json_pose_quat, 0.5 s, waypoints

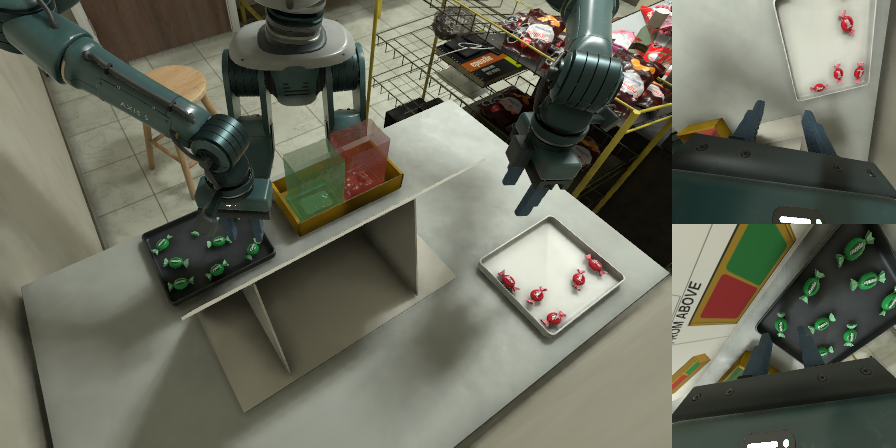R 481 -110 63, 1 -1 -100, -17 -99 0, 36. L 512 337 155, -1 -1 -100, 100 -4 -1, 53. Base. Camera 903 -4 652, -59 7 -81, 11 99 1
{"right": {"position": [0.481, -0.110, 0.063], "rotation": [0.002, 0.997, -0.083, 0.005], "gripper": 0.036}, "left": {"position": [0.512, 0.337, 0.155], "rotation": [0.001, -0.721, -0.693, 0.008], "gripper": 0.053}, "base": [0.000, 0.000, 0.000]}

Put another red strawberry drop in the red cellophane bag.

{"left": {"position": [0.595, 0.343, 0.058], "rotation": [-0.001, -0.566, -0.824, 0.002]}}
